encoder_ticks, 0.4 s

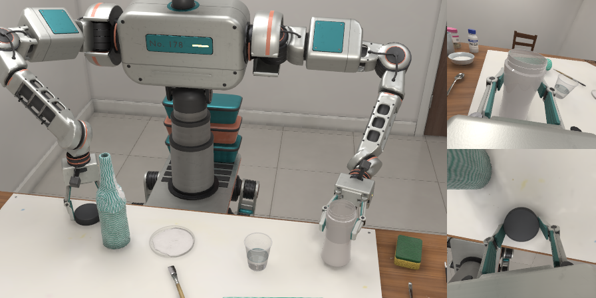R joints 110 32 -130 107 -103 66 -155, 512 -208 22, 0 0 -100, 44 -90 0, 79. L joints 60 89 -98 106 77 38 162, 588 513 117, 95 -28 -14, -28 -96 0, 70. Torso joints 246. Camera 1717 409 1030, -84 -14 -52, -17 99 -1
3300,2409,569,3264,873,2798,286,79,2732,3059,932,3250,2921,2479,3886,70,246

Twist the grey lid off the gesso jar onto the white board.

3300,2408,569,3264,872,2798,287,69,2726,3051,930,3240,2922,2488,3882,61,246
